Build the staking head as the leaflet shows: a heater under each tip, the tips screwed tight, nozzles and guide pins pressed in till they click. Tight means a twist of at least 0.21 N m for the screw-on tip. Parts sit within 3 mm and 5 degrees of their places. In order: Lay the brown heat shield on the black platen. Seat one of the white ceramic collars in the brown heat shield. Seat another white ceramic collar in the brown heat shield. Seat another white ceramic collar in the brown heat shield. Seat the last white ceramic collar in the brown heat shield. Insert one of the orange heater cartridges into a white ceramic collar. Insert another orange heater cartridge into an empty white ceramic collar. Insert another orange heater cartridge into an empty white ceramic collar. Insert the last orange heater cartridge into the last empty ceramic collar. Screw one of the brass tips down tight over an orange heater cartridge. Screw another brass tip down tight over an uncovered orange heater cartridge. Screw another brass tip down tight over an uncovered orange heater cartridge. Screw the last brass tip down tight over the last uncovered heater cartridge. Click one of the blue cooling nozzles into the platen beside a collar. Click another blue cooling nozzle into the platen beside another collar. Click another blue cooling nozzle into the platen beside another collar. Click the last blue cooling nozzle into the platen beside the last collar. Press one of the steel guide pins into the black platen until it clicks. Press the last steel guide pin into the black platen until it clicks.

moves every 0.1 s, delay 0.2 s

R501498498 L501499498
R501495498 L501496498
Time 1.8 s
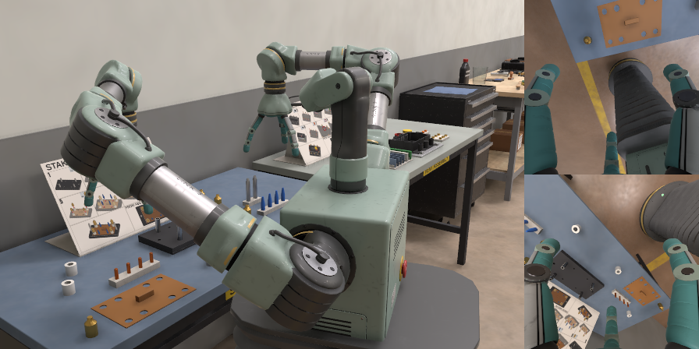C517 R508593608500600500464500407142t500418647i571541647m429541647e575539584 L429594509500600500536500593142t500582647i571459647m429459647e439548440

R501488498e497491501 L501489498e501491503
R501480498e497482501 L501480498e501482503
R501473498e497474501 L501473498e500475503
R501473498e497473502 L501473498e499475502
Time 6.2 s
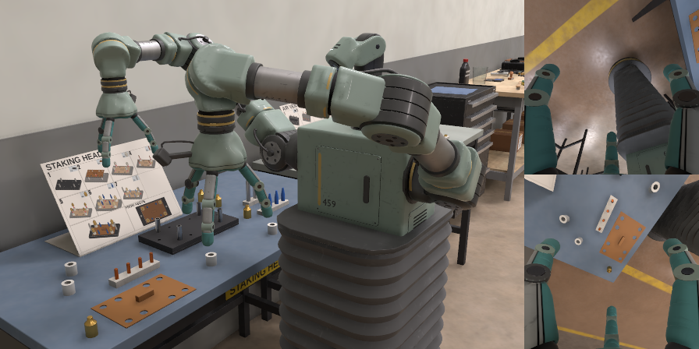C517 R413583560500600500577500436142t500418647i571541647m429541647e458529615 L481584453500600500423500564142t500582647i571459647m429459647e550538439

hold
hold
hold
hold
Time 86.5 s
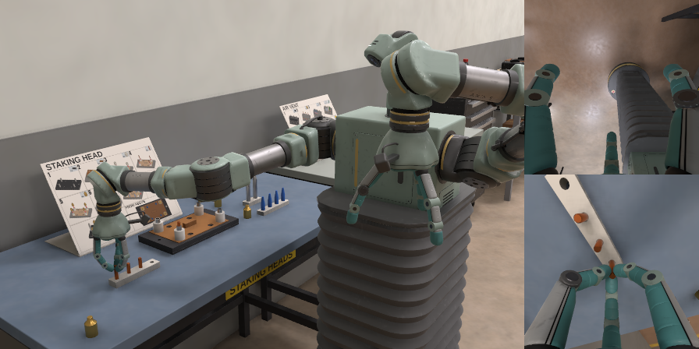C517 R401660565500600500489500401005t500491646i510506646m491505646e469595549 L556584448500600500401500515142t500582647i571459647m429459647e625541457

R518470568
R520479579
R521485582
R522488584
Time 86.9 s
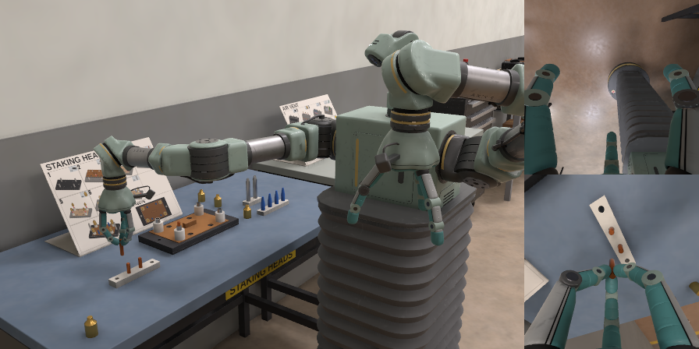C517 R404645582500600500489500401005t500491646i510506646m491505646e466582552 L556584448500600500401500515142t500582647i571459647m429459647e625541457

R522489583
R522488583
R522489582e482482549
R521491575m512493493e485487546
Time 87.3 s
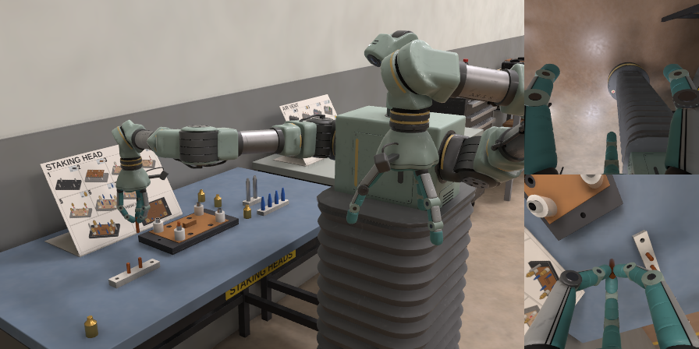C517 R409642606500600499489499401005t500491646i510506646m491505646e461578561 L556584448500600500401500515142t500582647i571459647m429459647e625541457

R518495565e488492542
R513505545e491503530
R508513527e494509518
R504513511
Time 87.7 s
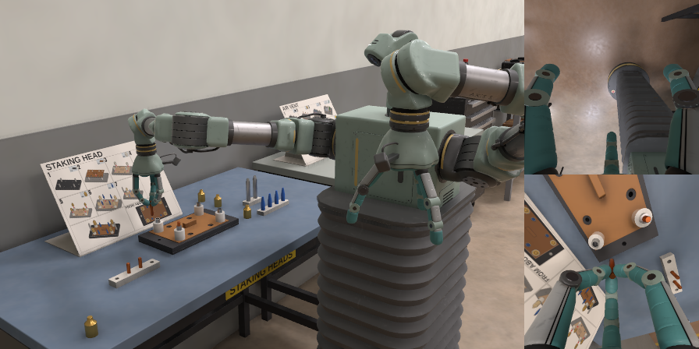C517 R414640634501600499489499401005t500491646i510506646m491505646e454572579 L556584448500600500401500515142t500582647i571459647m429459647e625541457

hold
hold
hold
hold
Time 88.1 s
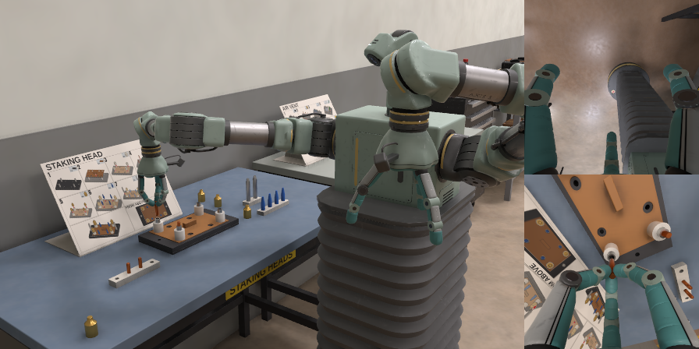C517 R415644639501600499489500401005t500491646i510506646m491505646e453574581 L556584448500600500401500515142t500582647i571459647m429459647e624541457

hold
R502500501
R501502501
R501504500
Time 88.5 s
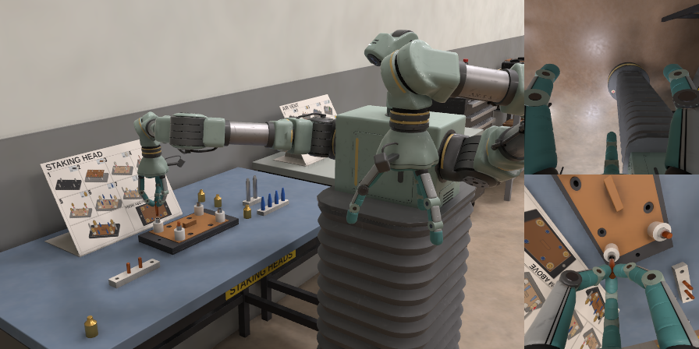C517 R415644639501600500489500401005t500491646i510506646m491505646e453575581 L556584448500600500401500515142t500582647i571459647m429459647e625541457

R501505500
R502505500
R502504500
R502504500
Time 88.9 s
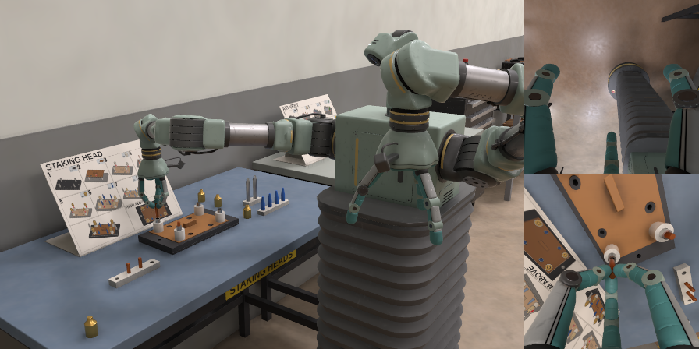C517 R415646639501600500489500401005t500491646i510506646m491505646e453576581 L556584448500600500401500515142t500582647i571459647m429459647e625541457

R501504500i488492492m512494493
R502503500
hold
hold
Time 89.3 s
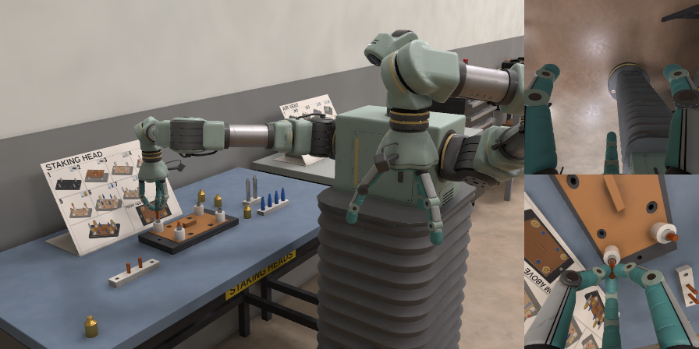C517 R415648639501600500489500401005t500491646i510506646m491505646e453577581 L556584448500600500401500515142t500582647i571459647m429459647e625541457

hold
R501504500
R500509500
R500513500
R501513500
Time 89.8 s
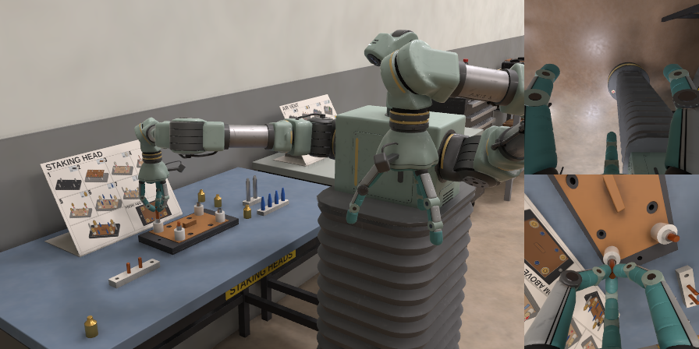C517 R415648639501600500489500401005t500491646i510505646m491505646e453578581 L556584448500600500401500515142t500582647i571459647m429459647e625541457

R501511500
R501507500t500508496i490494494m509495495
R501503500t500503499i497498499m503498499
Rt500499500i501500500m499500500
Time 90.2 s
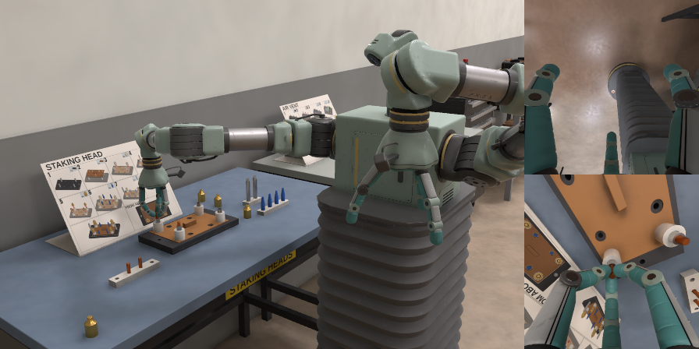C517 R415653639501600500489500401005t500491646i510505646m491505646e452581582 L556584448500600500401500515142t500582647i571459647m429459647e625541457

Rt500498500i502501500m498501500
Rt500497499i502501499m497502499
Rt500496500i503502500m497502500
Rt500497500
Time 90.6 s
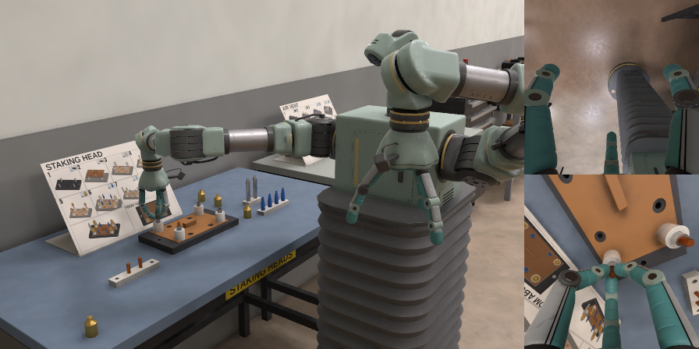C517 R415654639501600500489500401009t500488646i512506646m489506646e452582582 L556584448500600500401500515142t500582647i571459647m429459647e625541457

Rt500497500
Rt500498500m499501500
Rm499501500
hold
Rt500499500
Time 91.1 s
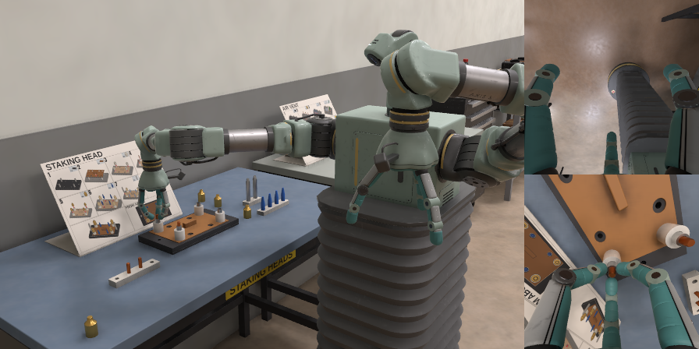C517 R415654639501600500489500401017t500484646i514508646m486508646e452582582 L556584448500600500401500515142t500582647i571459647m429459647e625541457

hold
Rm499500500
hold
R502492499t500498500i502502500m498501500
R501481497
R499476486
R496480469
R493490448
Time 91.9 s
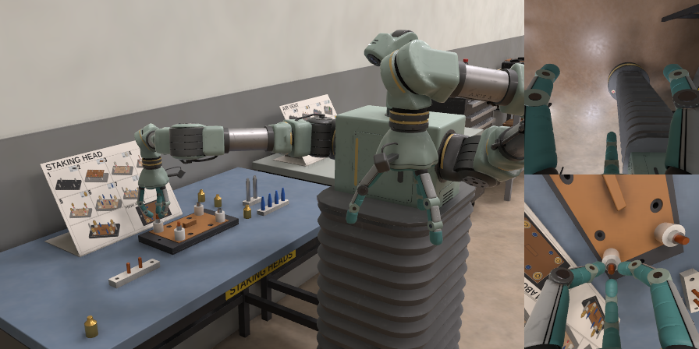C517 R415652638501600500489500401021t500481646i516509646m484509646e453581581 L556584448500600500401500515142t500582647i571459647m429459647e625541457

R490497431
R488502420
R488504415
R488505414500500501500
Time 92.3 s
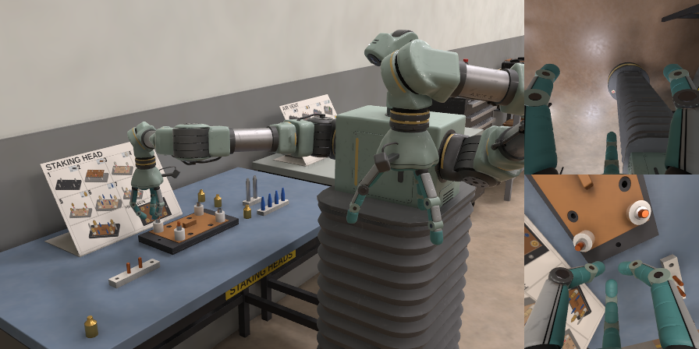C517 R412649618500600500489500401022t500481646i516510646m484509646e458580566 L556584448500600500401500515142t500582647i571459647m429459647e624541457

R488505414e525514455
R489506417e524514461
R489507424e521513470
R492511440
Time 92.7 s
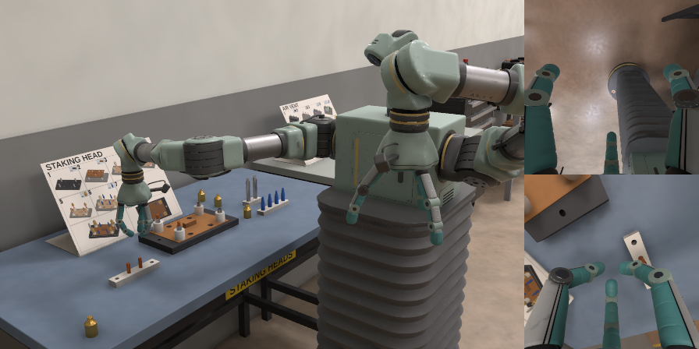C517 R409651589500600500489500401022t500481646i516510646m484509646e467585551 L556584448500600500401500515142t500582647i571459647m429459647e625541457

R495517461
R498518480
R499512492
hold
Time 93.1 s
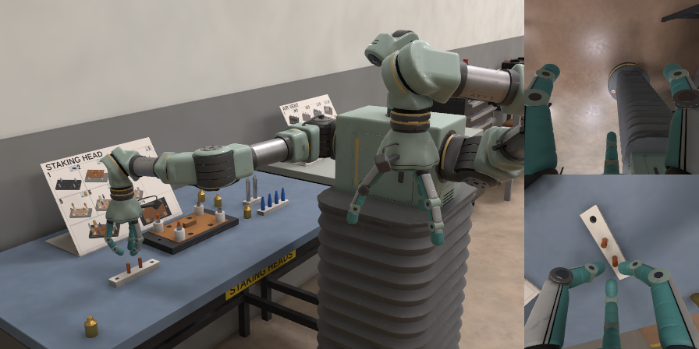C517 R407655573500600501489501401022t500481646i516510646m484509646e471588546 L556584448500600500401500515142t500582647i571459647m429459647e625541457

hold
R501499501
hold
hold
hold
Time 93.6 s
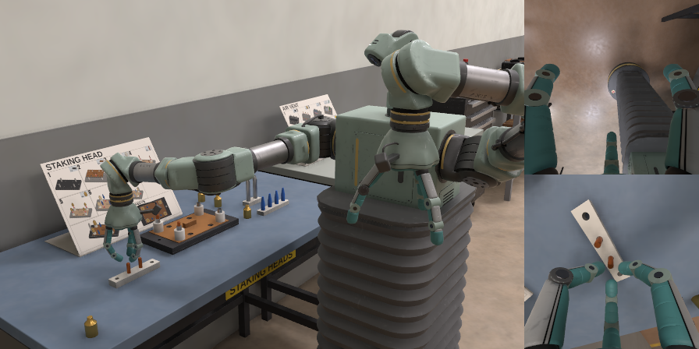C517 R407657572500600500489500401022t500481646i516510646m484509646e472591545 L556584448500600500401500515142t500582647i571459647m429459647e625541457

hold
R501498502
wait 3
R501506501
R501512501
R501516501
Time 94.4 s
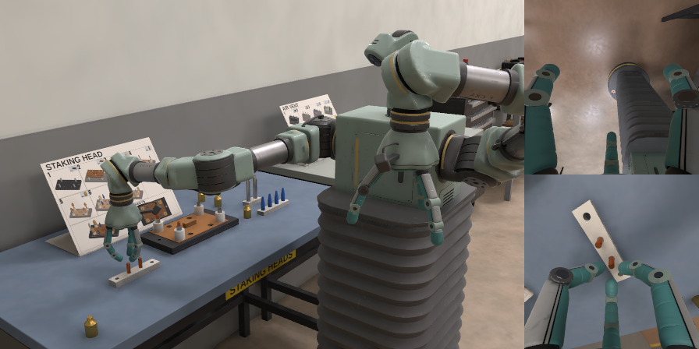C517 R407657572500600500489500401022t500481646i516510646m484509646e472591545 L556584448500600500401500515142t500582647i571459647m429459647e625541457

R501514501
R501509500
hold
hold
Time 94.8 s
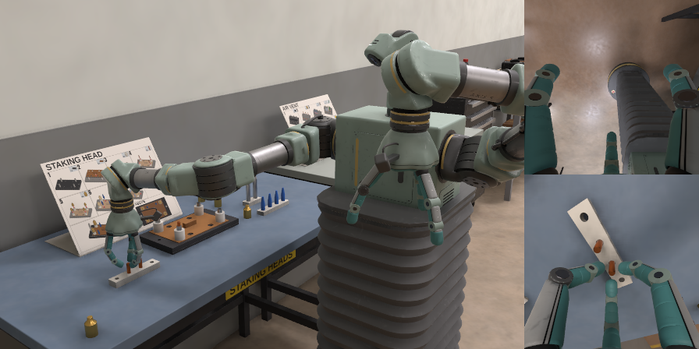C517 R407663573500600500489500401022t500481646i516510646m484509646e472595546 L556584448500600500401500515142t500582647i571459647m429459647e625541457

Rt500504500i497498500m503499500
Rm504498500
Rt500504500i497498500
Rt500504500i496498500m504498500
